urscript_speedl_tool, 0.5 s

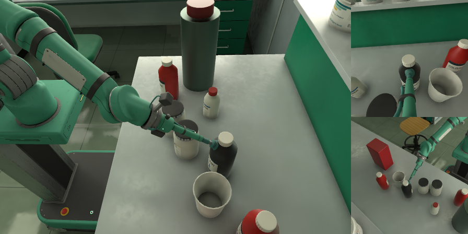R 89 582 368, 80 60 -3, 2 -7 -100, 0. Camera 746, -4 77 64, 100 5 0

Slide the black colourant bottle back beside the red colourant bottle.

speedl(in_tool([0.062, 0.093, 0.097, 0.00, 0.00, 0.00]), a=5)
rq_move(255)
